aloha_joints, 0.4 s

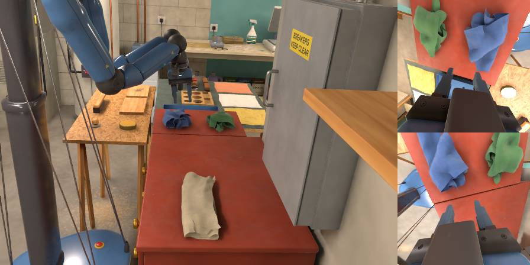R joints -43 23 91 -6 -108 -49, 463 110 1062, 14 0 -99, 99 -1 14, 50. L joints 12 2 119 3 -108 -101, 466 285 1062, 24 -1 -97, -97 1 -24, 49. Torso joints 844. Base. Camera 418 -1292 1530, 8 91 -40, 100 -6 6
[0.208, 0.031, 2.083, 0.057, -1.877, -1.768, 0.53, -0.747, 0.397, 1.596, -0.099, -1.888, -0.853, 0.53, 0.844, 0.000, 0.000, 0.000]

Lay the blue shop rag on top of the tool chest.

[0.230, 0.031, 2.078, 0.063, -1.873, -1.788, 0.53, -0.760, 0.406, 1.558, -0.106, -1.850, -0.973, 0.56, 0.844, 0.000, 0.000, 0.000]
